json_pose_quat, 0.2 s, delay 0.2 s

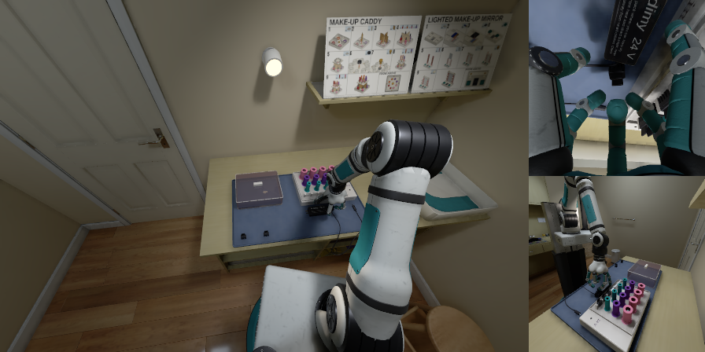R 560 -79 77, 13 -22 -97, 91 -35 21, 52, tips 0 -61 147, 86 -28 147, 12 16 146, 12 -17 99, -18 -12 143. Base. Camera 19 199 868, 64 10 -76, 16 -99 0
{"arm": {"position": [0.560, -0.079, 0.077], "rotation": [0.130, 0.822, 0.555, -0.007], "gripper": 0.052, "thumb": [0.000, -0.061, 0.147], "index": [0.086, -0.028, 0.147], "middle": [0.012, 0.016, 0.146], "ring": [0.012, -0.017, 0.099], "little": [-0.018, -0.012, 0.143]}, "base": [0.000, 0.000, 0.000]}

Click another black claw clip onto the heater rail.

{"arm": {"position": [0.560, -0.080, 0.076], "rotation": [0.132, 0.826, 0.549, -0.005], "thumb": [0.000, -0.061, 0.146], "index": [0.085, -0.028, 0.146], "middle": [0.012, 0.017, 0.146], "little": [-0.017, -0.012, 0.143]}}
